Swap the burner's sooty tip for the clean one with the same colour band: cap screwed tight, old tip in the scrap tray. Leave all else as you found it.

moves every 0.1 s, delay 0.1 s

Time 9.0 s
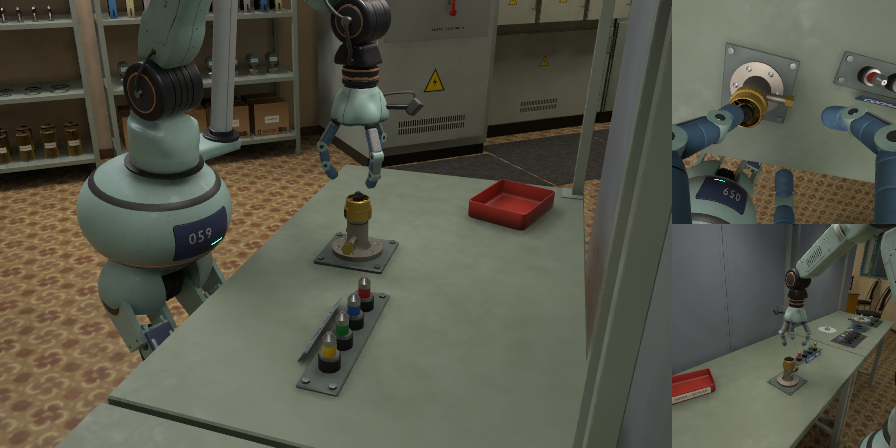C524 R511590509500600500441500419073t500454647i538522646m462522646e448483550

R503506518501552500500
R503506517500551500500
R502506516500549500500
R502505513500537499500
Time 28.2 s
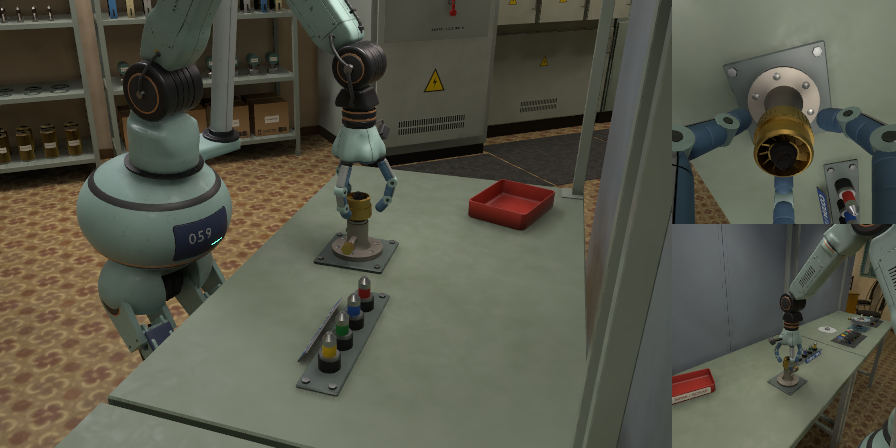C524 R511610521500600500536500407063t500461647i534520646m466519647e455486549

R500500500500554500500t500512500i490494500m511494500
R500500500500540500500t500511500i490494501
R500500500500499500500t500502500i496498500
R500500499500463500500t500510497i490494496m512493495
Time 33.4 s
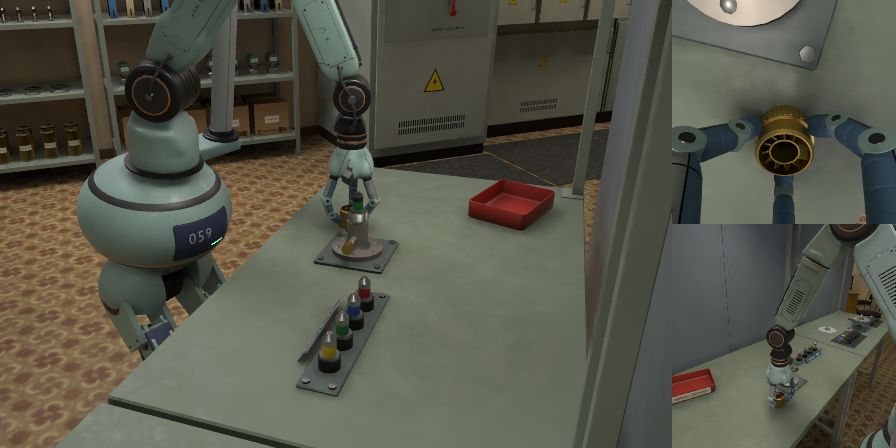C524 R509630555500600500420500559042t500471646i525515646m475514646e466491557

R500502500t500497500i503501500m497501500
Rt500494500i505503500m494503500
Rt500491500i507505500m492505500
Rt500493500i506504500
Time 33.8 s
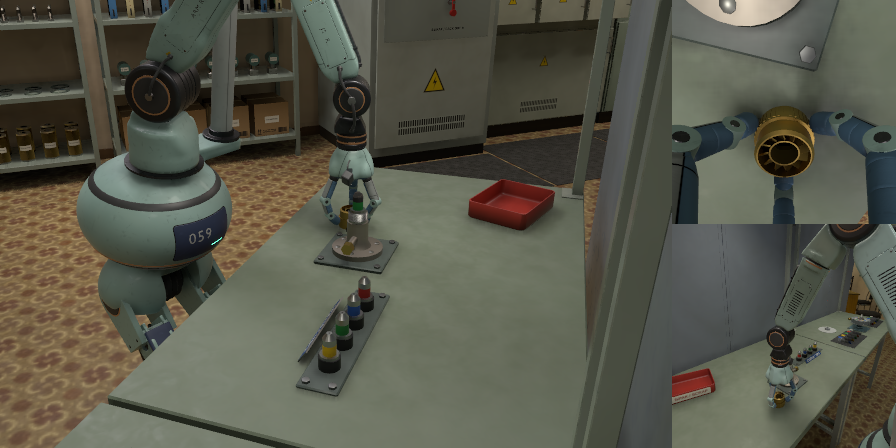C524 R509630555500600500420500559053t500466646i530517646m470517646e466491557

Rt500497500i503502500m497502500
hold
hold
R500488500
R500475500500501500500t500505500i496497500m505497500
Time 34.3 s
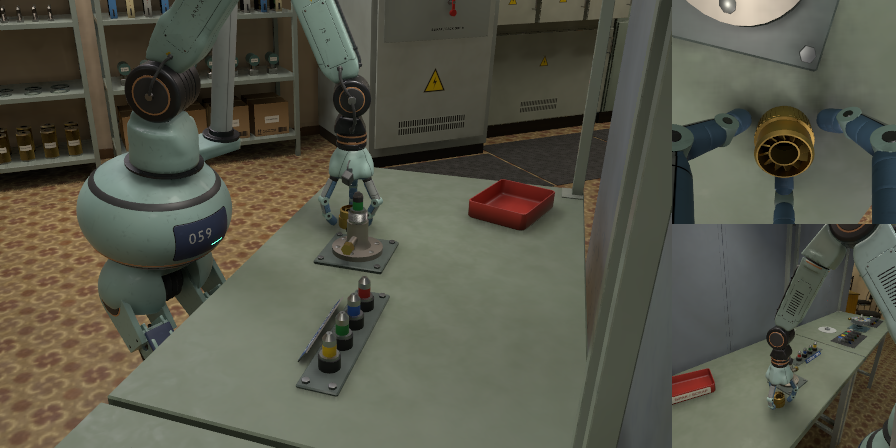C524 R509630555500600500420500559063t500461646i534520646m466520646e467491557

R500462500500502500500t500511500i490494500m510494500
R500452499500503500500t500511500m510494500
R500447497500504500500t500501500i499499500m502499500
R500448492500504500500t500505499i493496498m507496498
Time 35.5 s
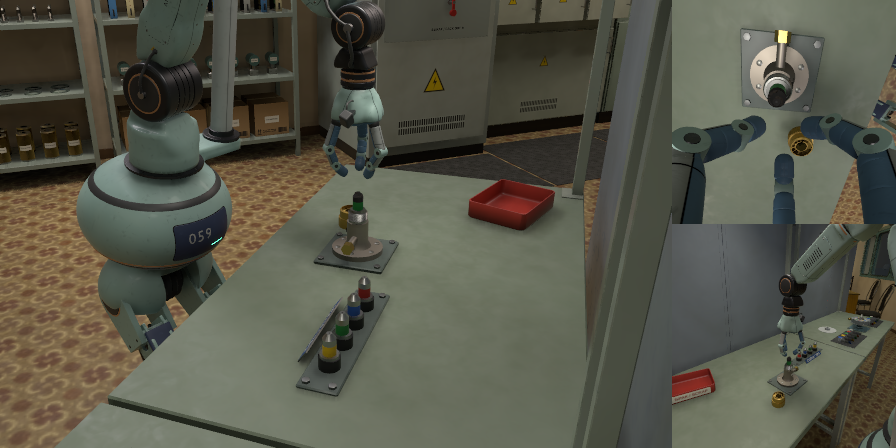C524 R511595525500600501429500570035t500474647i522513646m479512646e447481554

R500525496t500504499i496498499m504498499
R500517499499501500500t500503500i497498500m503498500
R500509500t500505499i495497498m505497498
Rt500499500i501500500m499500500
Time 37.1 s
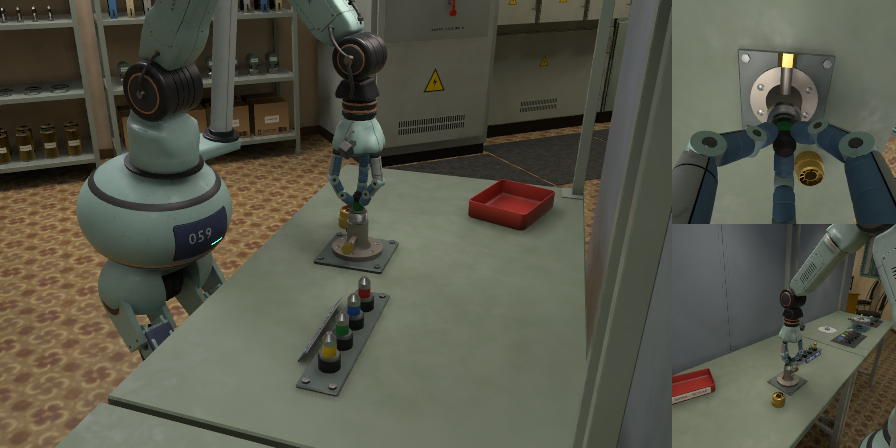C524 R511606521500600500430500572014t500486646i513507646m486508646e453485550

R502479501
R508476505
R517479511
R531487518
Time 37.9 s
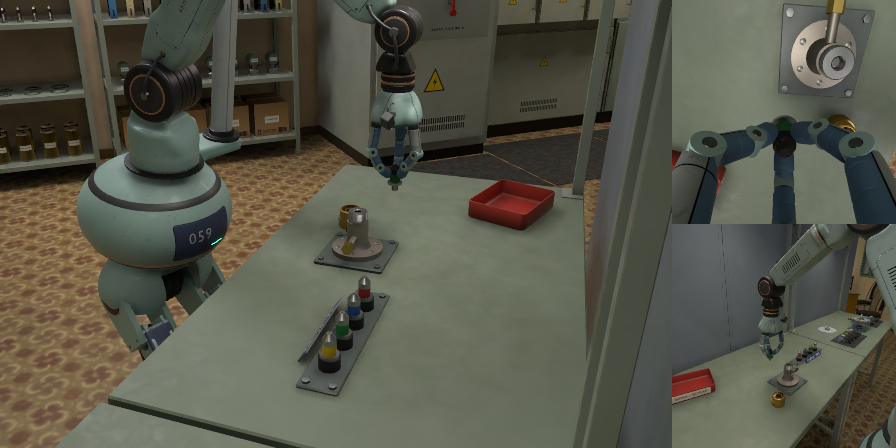C524 R529597531501600499430501572014t500486646i513507646m486508646e458487553

R546504527500500496500
R546505527500500496500
R545505526500500495500
R545505526500500495500
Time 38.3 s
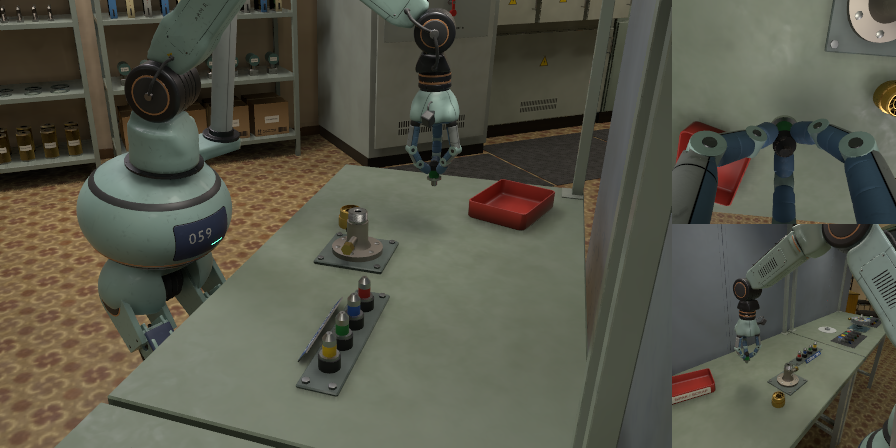C524 R551599544506600500430505572014t500486646i513507646m486508646e470494556

R544505526500500495500
R545505527500500495500
R545505526500500495500
R544506526500500496500
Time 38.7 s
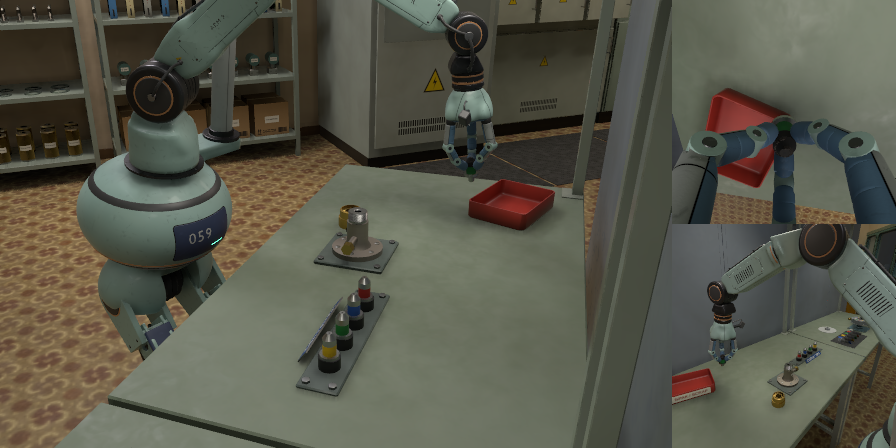C524 R571601556513599499431509572014t500486646i513507646m486508646e481503560

R543508525500500496500
R540514522
R533519518
R520519511
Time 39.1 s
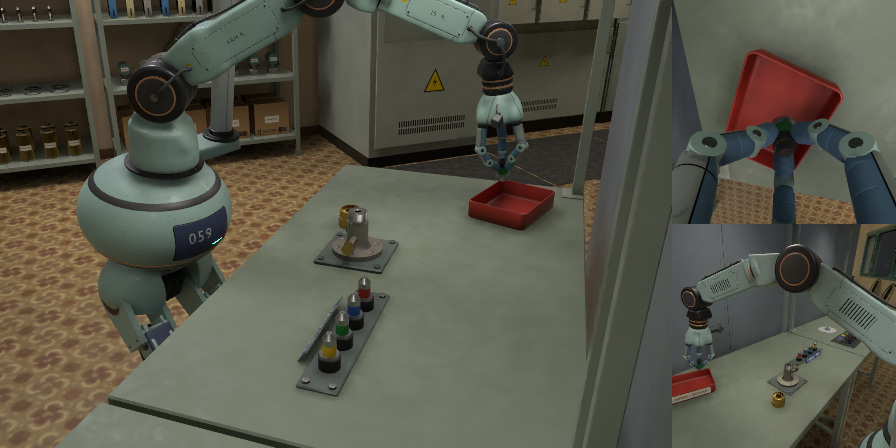C524 R587605565516599499431512572014t500486646i513507646m486508646e494519566

R509516505
R502509501
hold
hold
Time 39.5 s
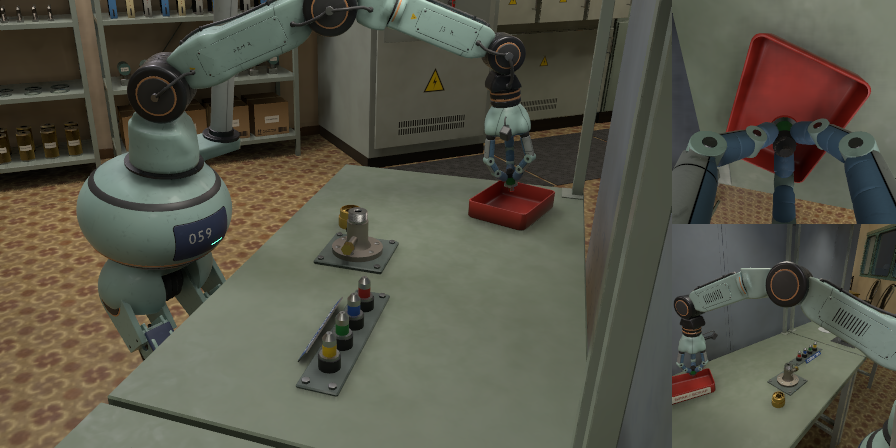C524 R593612568517599499431512572014t500486646i513507646m486508646e498527568

hold
R500511500
R500523500
R500525500t500510495m514490491
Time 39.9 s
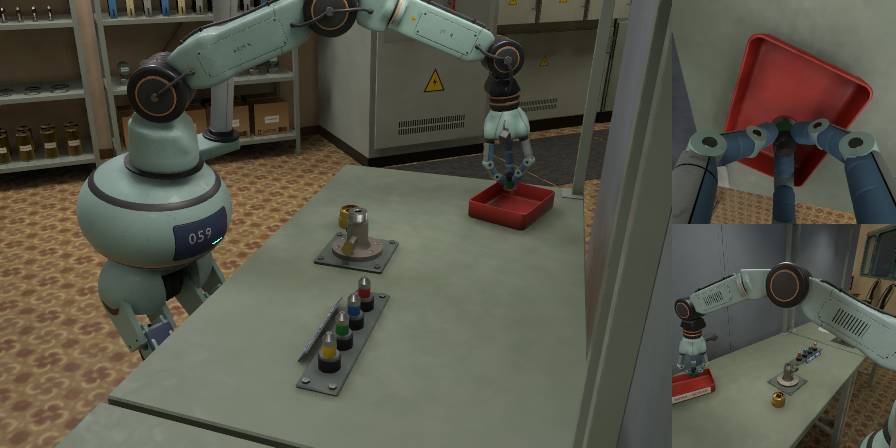C524 R593615568517599499431512572014t500486646i513507646m486508646e499527568

R500520500
R500516500
R500512500t500508496i489494494m511493494
R500506500t500503499i496498498m504498498
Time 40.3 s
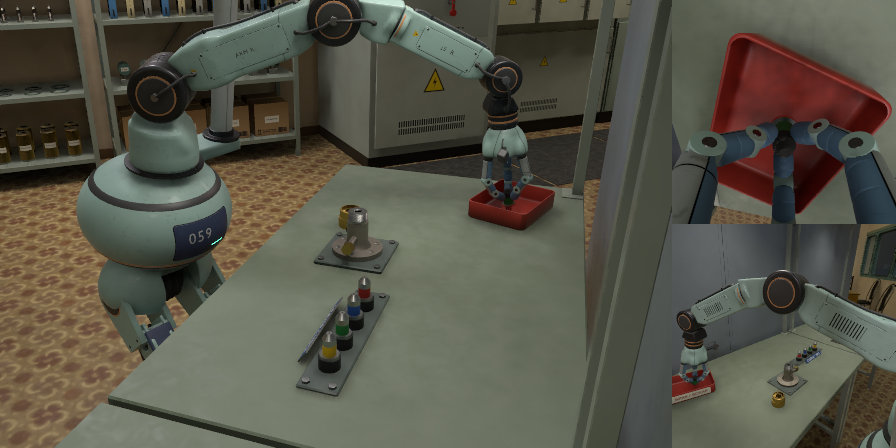C524 R593623568517599499431512572014t500486646i513507646m486507646e500532568

R500502500t500499500i501501500m499501500
Rt500497500i503502500m497502500
Rt500495500i504502500m496502500
Rt500490500i508505500m492505500
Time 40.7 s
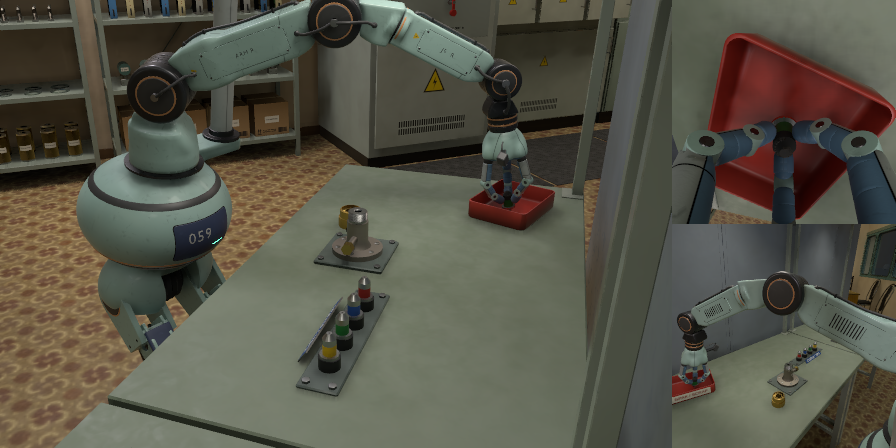C524 R593624568517599499431512572020t500483646i515509646m484509646e501532568

Rt500492501i507504501m494504501
hold
hold
hold
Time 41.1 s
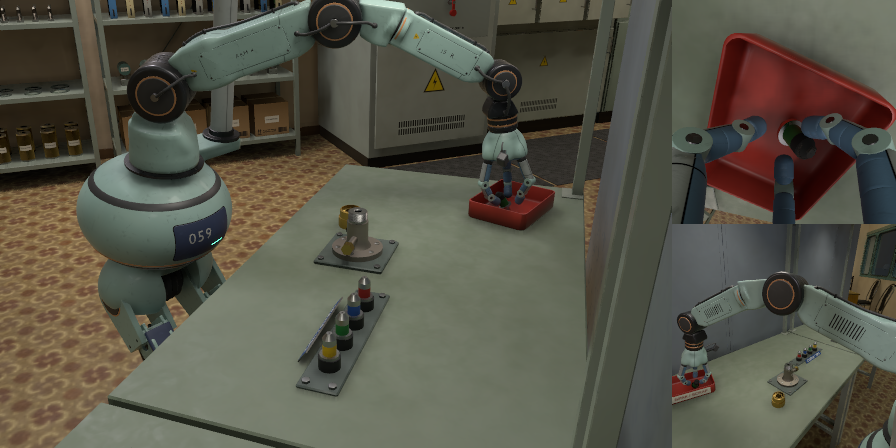C524 R593625568517599499431512572036t500474647i522513647m478513647e501532568

hold
hold
hold
hold
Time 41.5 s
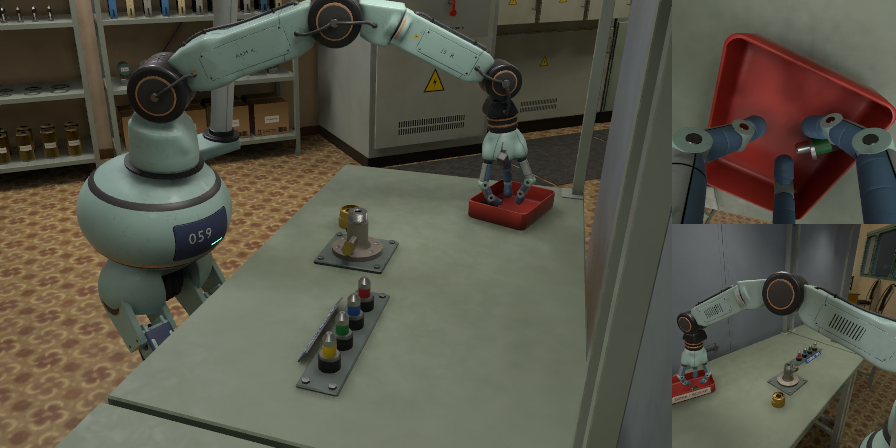C524 R593625568517599499431512572036t500474647i522513647m477513647e501532568

R500498500
R500489500500501500500
R499477499501502500500
R497461496501504500500
R493452490501506500500
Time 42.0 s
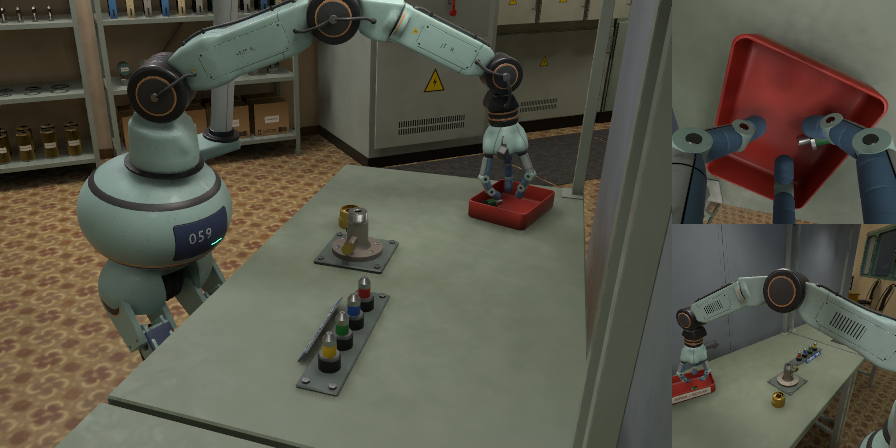C524 R593620568517599500432512573036t500474647i522513647m477513647e500530567

R482458475501507501500
R471470459501507502500
R465484451501506503500
R463495449501506504500
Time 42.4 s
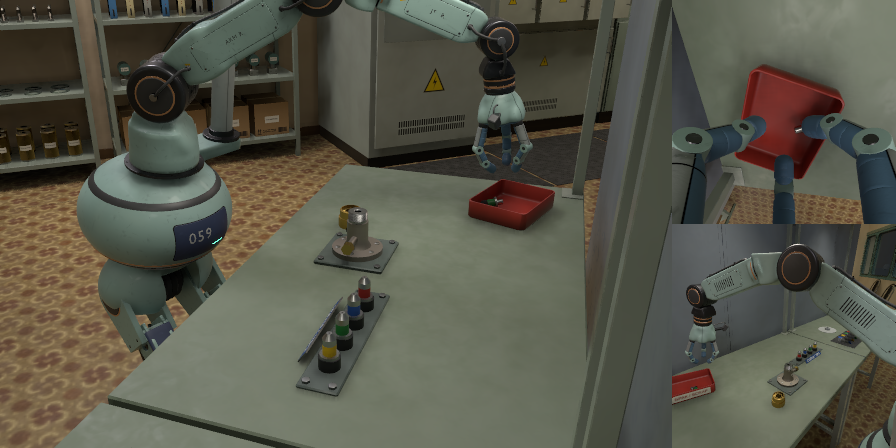C524 R585602558516599499440510579036t500474647i522513647m477513647e492516562

R462499447501506505500
R462500447501506506500
R461500446501506506500
R461500446500506506500
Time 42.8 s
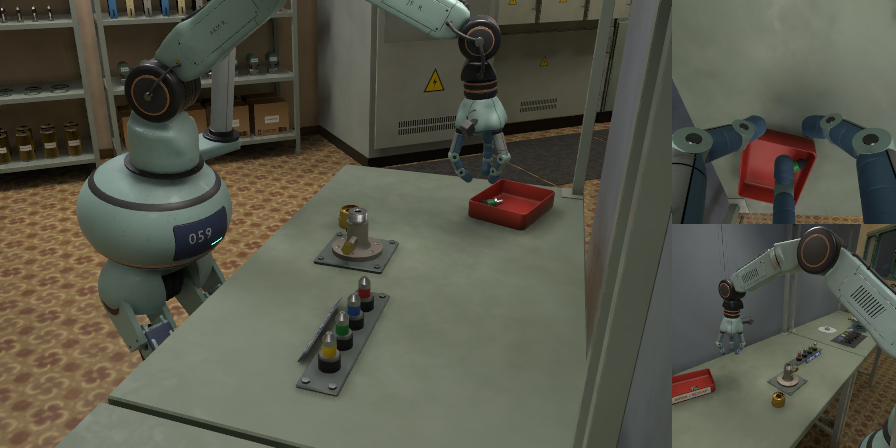C524 R571601538511599500446506584036t500474647i522513647m477513647e483507552

R462499447500506505500
R463500448500506505500
R462500447500506504500
R463500448500506503500
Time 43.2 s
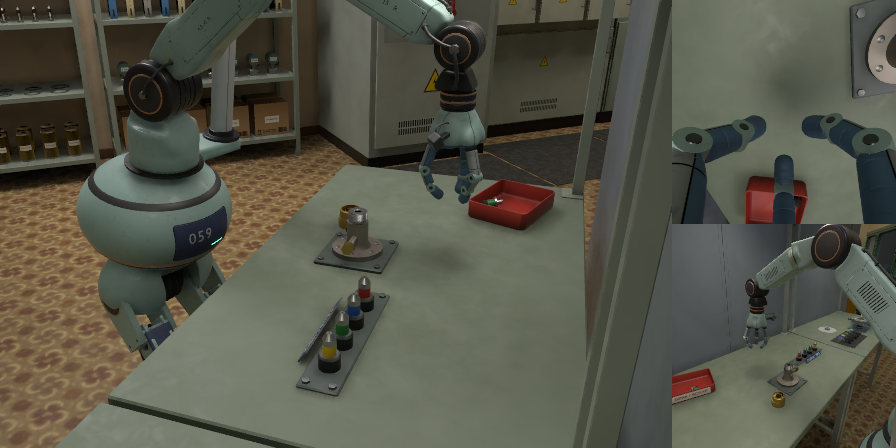C524 R551601512503600500454501589036t500474647i522513647m477513647e476504543

R461500446499506502500
R462500447499505501500
R462500447499505500500
R462500447500506500500
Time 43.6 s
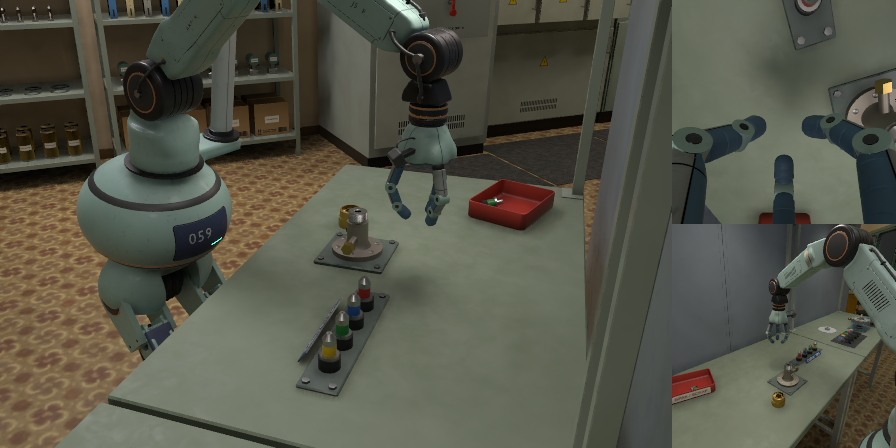C524 R537601491500600500461500592036t500474647i522513647m477513647e469503533

R462500448500506500500
R461500447499506501500
R461502447499506501500
R463506448499506500500
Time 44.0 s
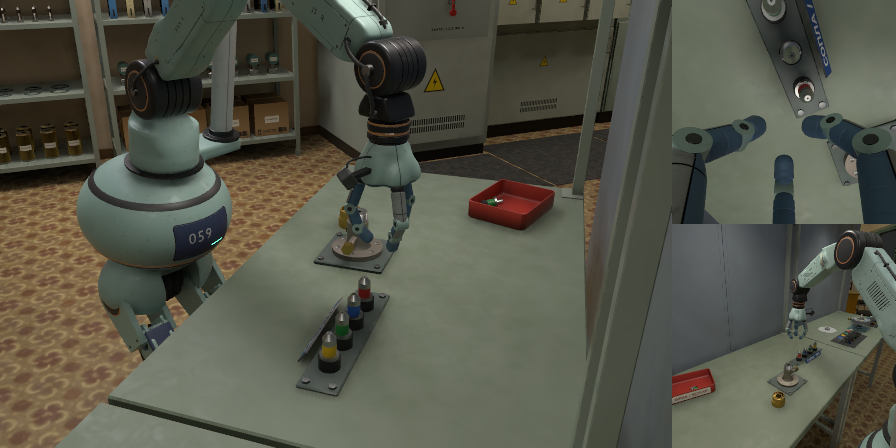C524 R518601465500600500471500596036t500474647i522513647m477513647e462504524

R469513457500506500500
R477520468500505500500
R487521482499504500500
R495518493499503500500
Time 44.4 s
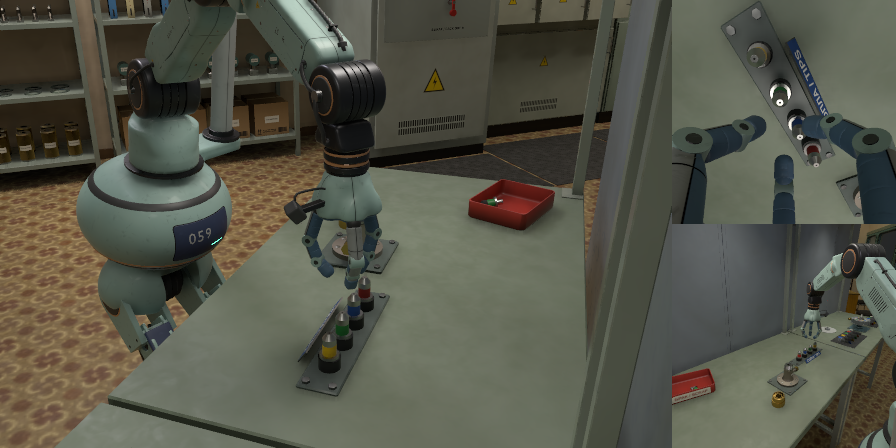C524 R504606446500600501479499598036t500474647i522513647m477513647e458511513

R500509499
hold
hold
hold
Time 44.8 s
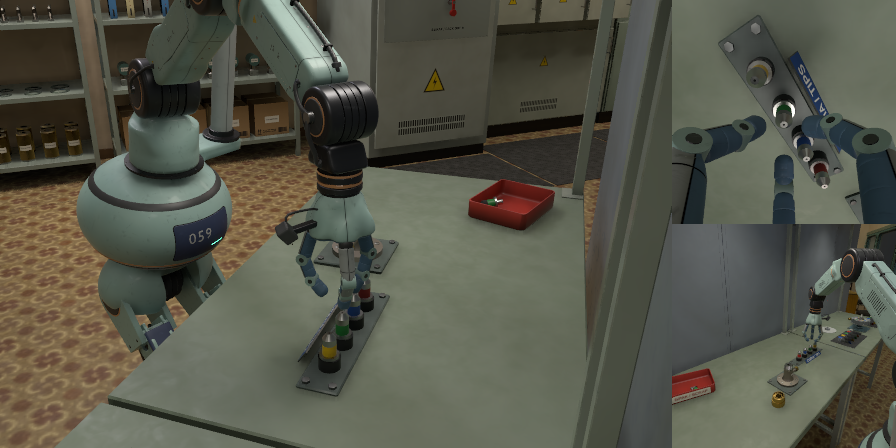C524 R503611445500600500482500598036t500474647i522513647m477513647e459513511

R501509501
R502517502
R502522502
R501521501t500504500i497498500m504498500
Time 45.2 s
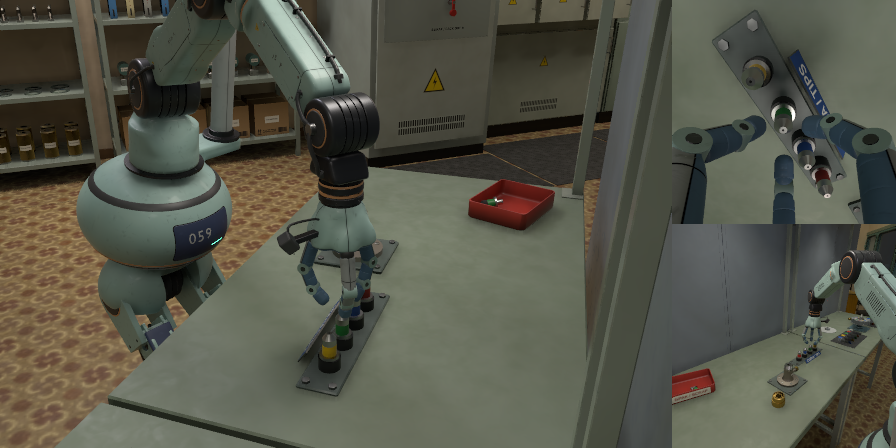C524 R503616445500600500481500598036t500474647i522513647m477513647e459515511

R500518500t500504498i495497498m505497498
R500513500t500503500i497498500m503498500
R500507500t500505499i494497498m505497498
Rt500499501i501501501m499501501
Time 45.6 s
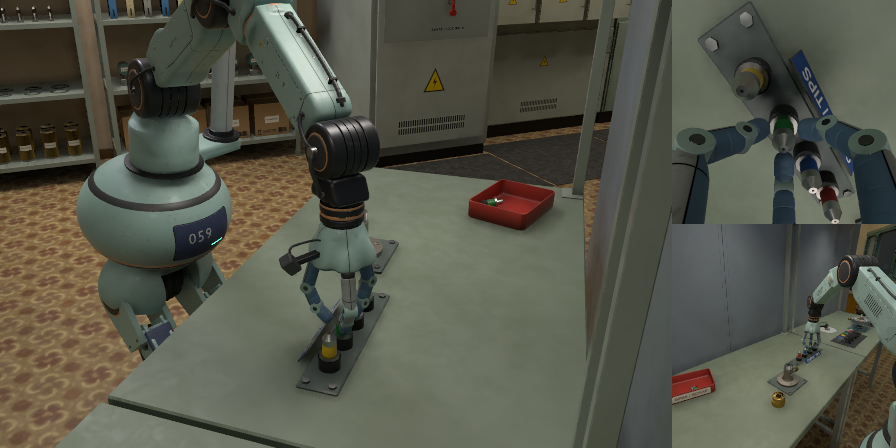C524 R503623445500600500481500598028t500478646i519511646m481511646e461518509

Rt500499501i501501501m499501501
Rt500504501i498499501m502499501
Rt500505500m504498500
Rt500506500i496497500m504497500
Rt500502500
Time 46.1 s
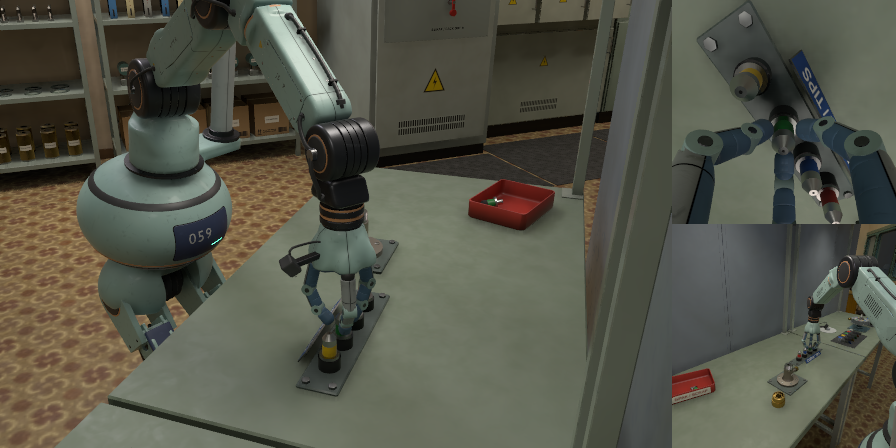C524 R503623445500600500481500598022t500482647i516510647m483510647e461518509

Rt500505498i495497498m505497498
Rt500509495i489494494m511494494
Rt500513493i484491490m516491490
Ri485491491m515491491
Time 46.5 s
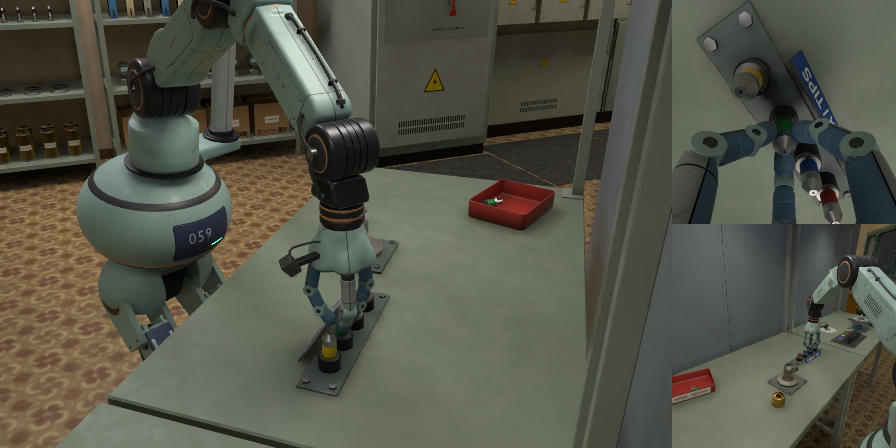C524 R503623445500600500481500598017t500485647i514508646m486508647e461518509

hold
Ri486492492
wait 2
R500489500
R500475500
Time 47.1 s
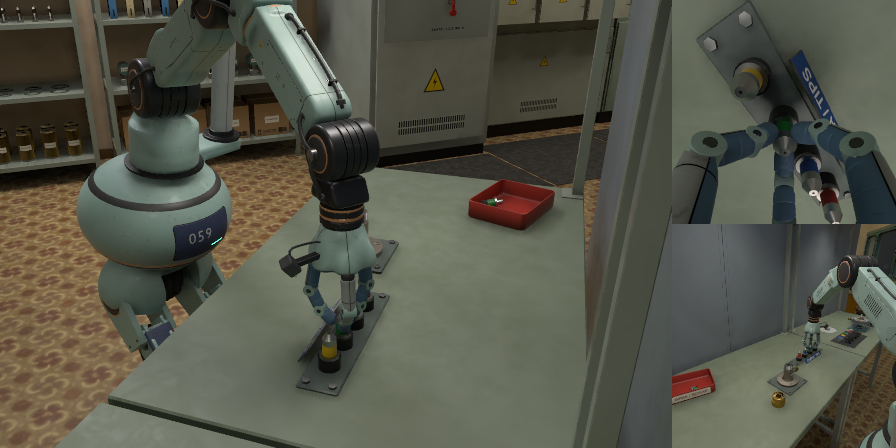C524 R503622445500600500481500598014t500486646i513508646m487508646e461518509

R500461501500499500500
R501452503
R502450512500499501500
R502455524500498501500
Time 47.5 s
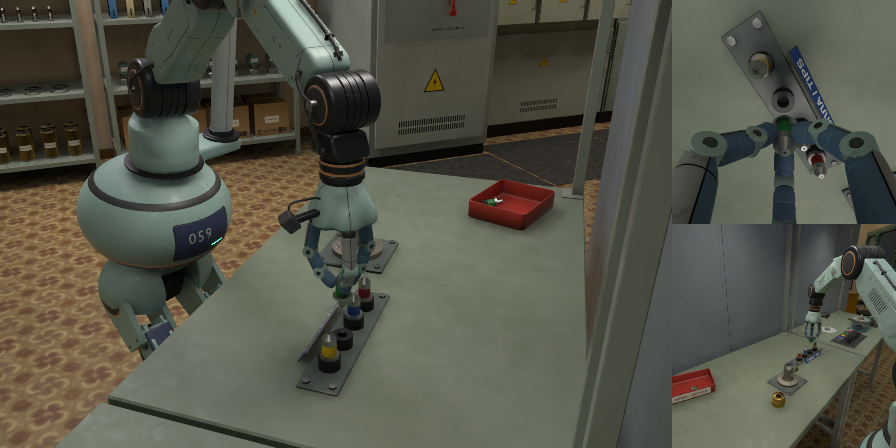C524 R504605446501600500481500598014t500486646i513508646m487508646e458511513

R503469537
R505482548501499500500
R506492553501499500500
R506497555500498500500
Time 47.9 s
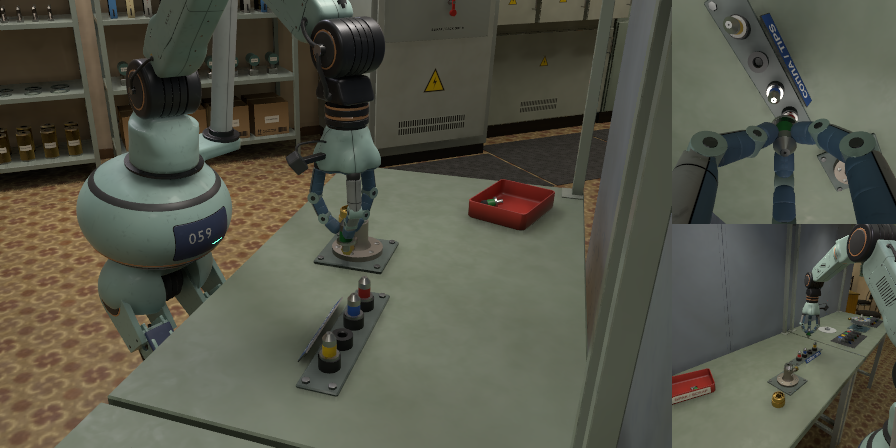C524 R505593464500600500478500598014t500486646i513508646m487508646e455499525

R505500554
R505500553501499500500
R506500554
R506500553501499500500
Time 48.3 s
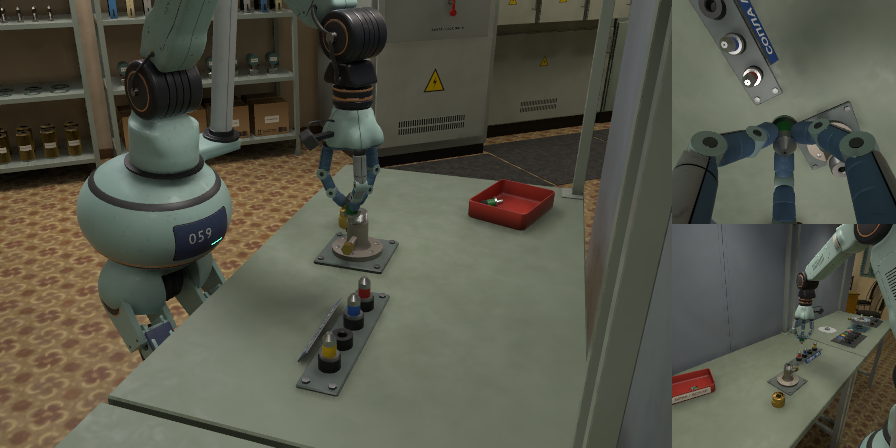C524 R508593488500600499476501597014t500486646i513508646m487508646e452489538

R506500554501498500500
R505501553
R505506550
R505511542501499500500
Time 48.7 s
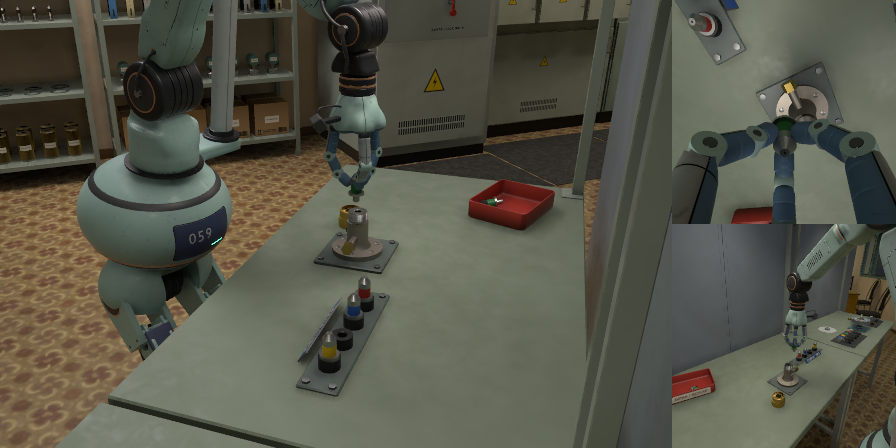C524 R510593508500600499475501597014t500486646i513508646m487508646e448483549

R503514526
R501515512501499500500
R500509503
R500503501
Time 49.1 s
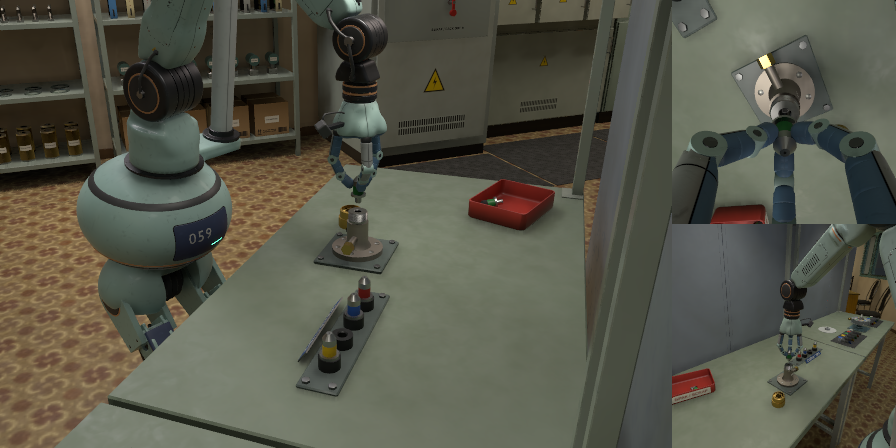C524 R511599521500600500473500596014t500486646i513508646m487508646e449483552

hold
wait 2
R500502499
R500504499
R500505499
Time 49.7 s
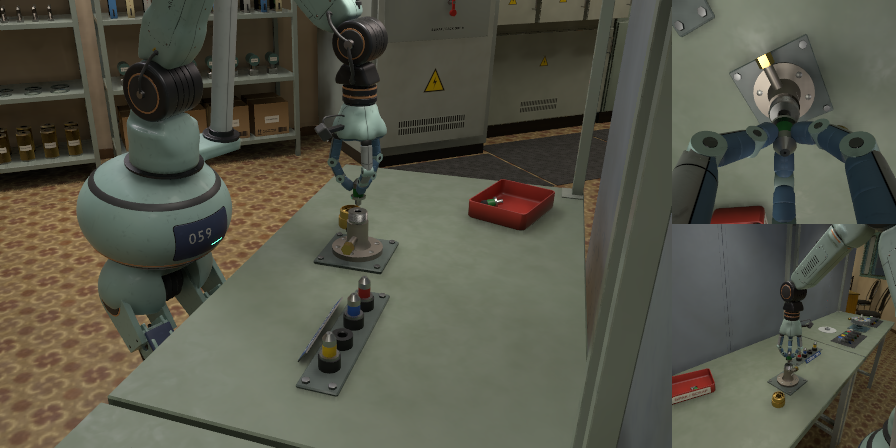C524 R511600521500600500473500596014t500486646i513508646m487508646e450483551

R500506500
R500506500
R500505500
R500505500
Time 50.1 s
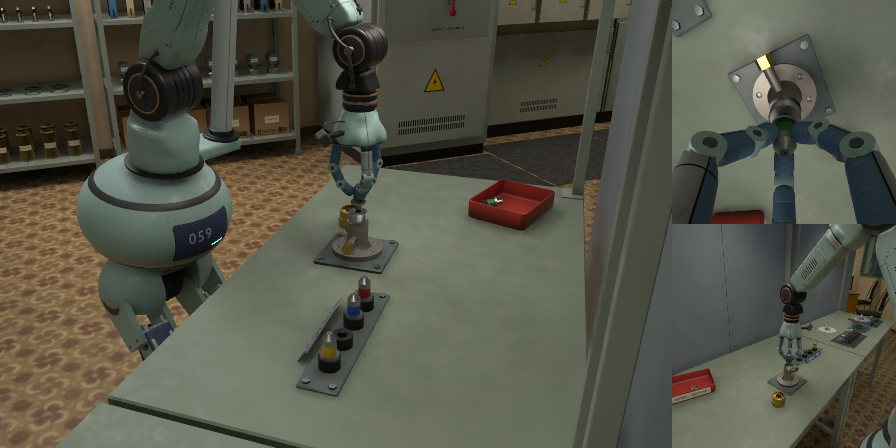C524 R511603521500600500473500596014t500486646i513508646m487508646e451484551

R500506500
R500506500
R500505500
R500505500
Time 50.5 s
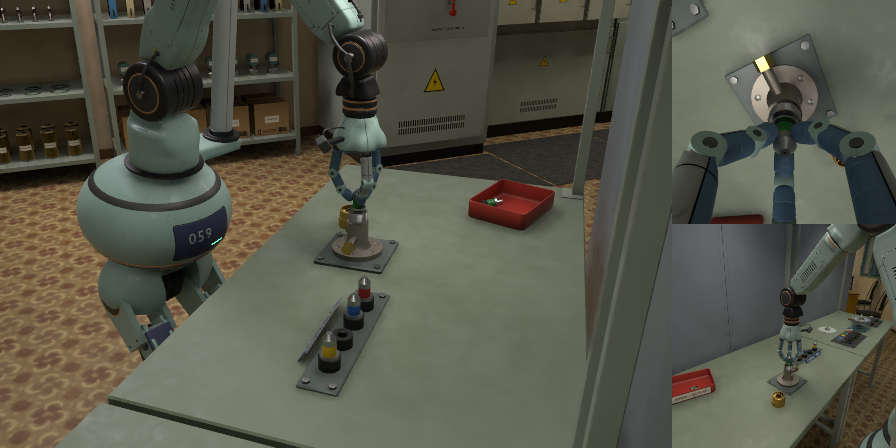C524 R511605521500600500473500596014t500486646i513508646m487508646e453485550

R500505500
R500504500
R500500500
hold
hold
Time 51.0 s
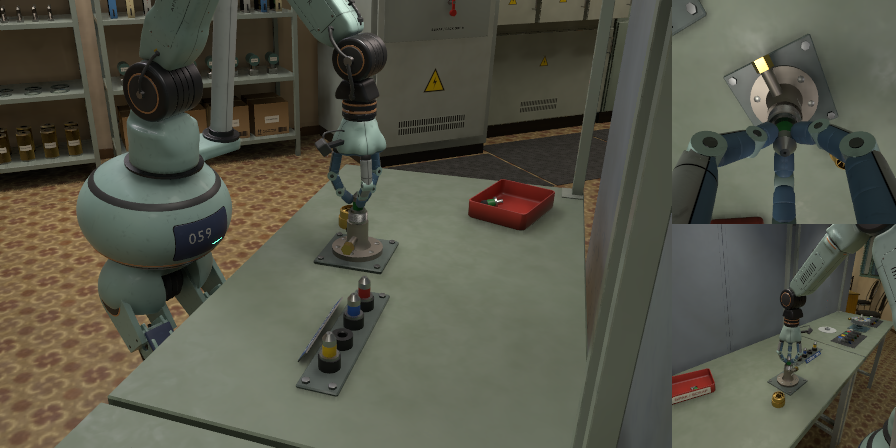C524 R511606521500600500473500596014t500486646i513508646m487508646e453485550

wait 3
Rt500508496i489494494m511493494
Rt500503499i496498498m504498498
Rt500499500i501500500m499501500
R500500500t500497500i503501500m497502500
Rt500495500i504502500m496502500
Rt500490500i508505500m492504500
Ri506504501m494503501
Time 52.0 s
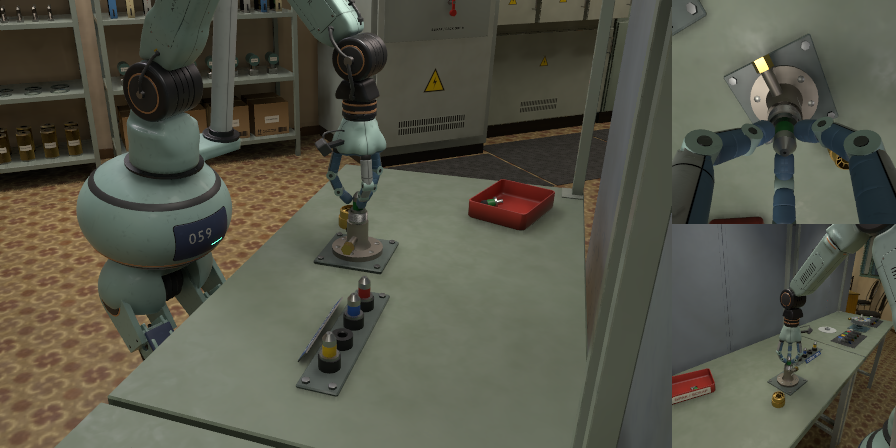C524 R511606521500600500473500596023t500481646i517510646m483510646e453485550

hold
hold
hold
R500498500t500500501
R500489500499497500500
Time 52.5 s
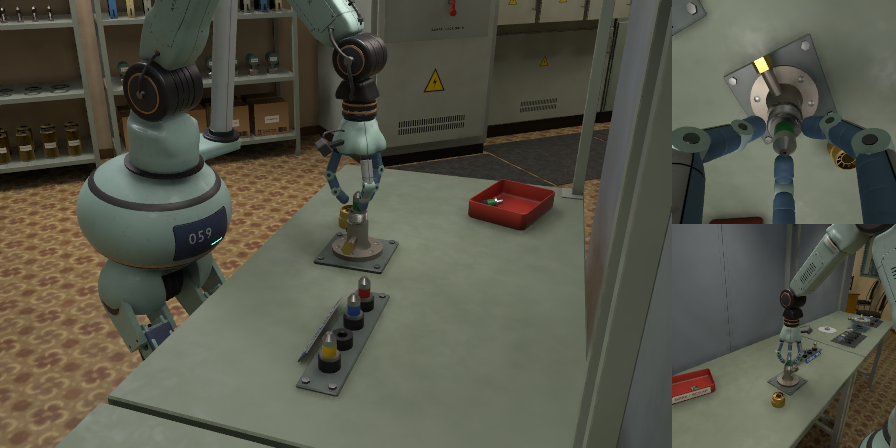C524 R511606521500600500473500596035t500474646i522513647m478513647e453485550

R500478502499494500500i501500500
R499470510500489500500
R498469520500485500500t500495500i505503500m495503500
R497479534500485501500t500483500i515509500m485509500
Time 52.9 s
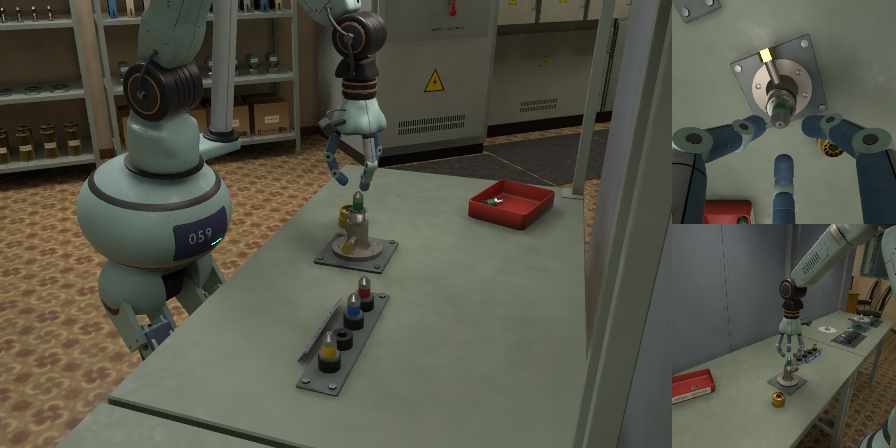C524 R511596524501600500461501592036t500474647i523513647m478513647e448482553

R497491546500486501500i514508500
R497500550501486500500
R496506549501485500500
R497520541501484500500
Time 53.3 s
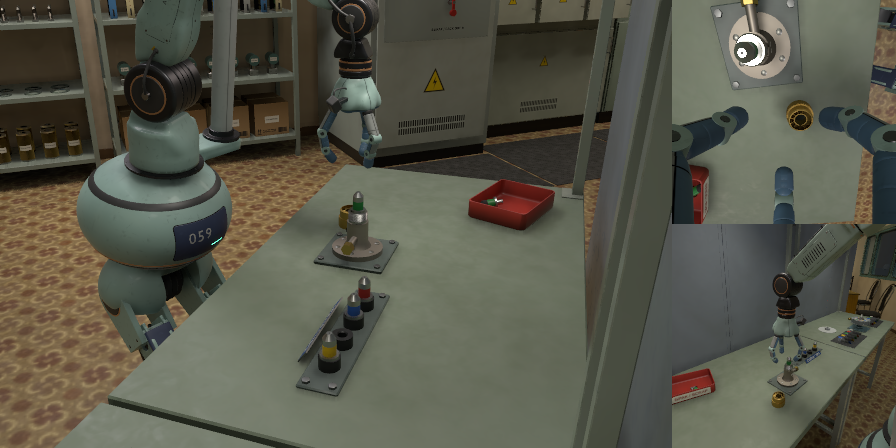C524 R510593543500600499442501582069t500457647i536521647m464521647e442479559

R498533532501483500500
R499540518501485500500
R499542508501488500500
R499534502500491500500
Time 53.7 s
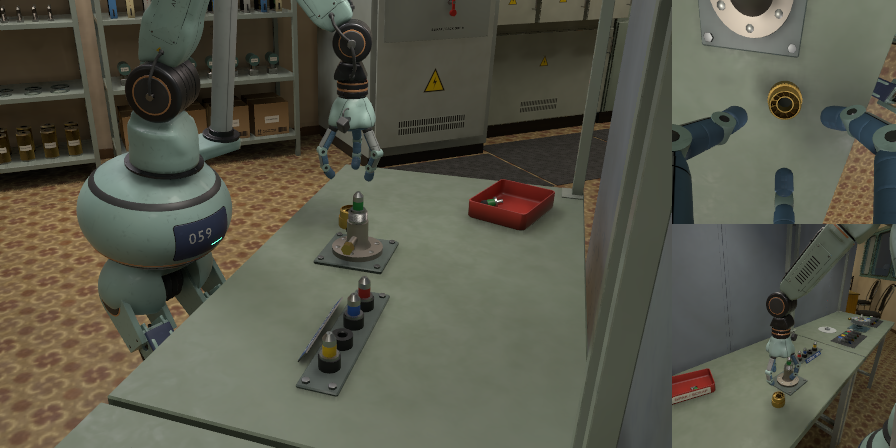C524 R509607555500600500425500566070t500457647i537521647m463521647e448480561

R500523500500494500500
R500511500500497500500
hold
hold
